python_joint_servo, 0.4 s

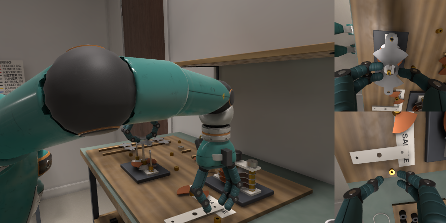R joints 129 96 -103 102 106 -82 35, 488 -392 64, 0 0 -100, 100 -9 0, 29, tips 0 -23 145, 12 22 147, -12 23 147. L joints 130 40 -76 92 -74 93 81, 473 -20 125, 2 0 -100, 100 0 2, 28, tips 0 24 130, 12 -21 130, -12 -21 131. Torso joints 382. Base. Camera 162 -779 346, 47 87 -15, 87 -48 -4
right.servo_j([2.245, 1.677, -1.791, 1.786, 1.851, -1.426, 0.609])
right.gripper.move(0.029)
right.move_thumb(0.000, -0.023, 0.145)
right.move_index(0.012, 0.022, 0.147)
right.move_middle(-0.012, 0.023, 0.147)
left.servo_j([2.260, 0.703, -1.329, 1.608, -1.296, 1.618, 1.415])
left.gripper.move(0.028)
left.move_thumb(0.000, 0.024, 0.130)
left.move_index(0.012, -0.021, 0.130)
left.move_middle(-0.012, -0.021, 0.131)
torso.move(0.382)
base.move(0.000, 0.000, 0.000)

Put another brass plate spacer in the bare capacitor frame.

right.servo_j([2.237, 1.653, -1.863, 1.796, 1.837, -1.342, 0.620])
right.gripper.move(0.018)
right.move_thumb(0.000, -0.018, 0.145)
right.move_index(0.012, 0.017, 0.147)
right.move_middle(-0.012, 0.018, 0.147)
left.servo_j([2.233, 0.714, -1.337, 1.641, -1.327, 1.577, 1.426])
left.gripper.move(0.013)
left.move_thumb(0.000, 0.020, 0.128)
left.move_index(0.012, -0.019, 0.129)
left.move_middle(-0.012, -0.017, 0.130)
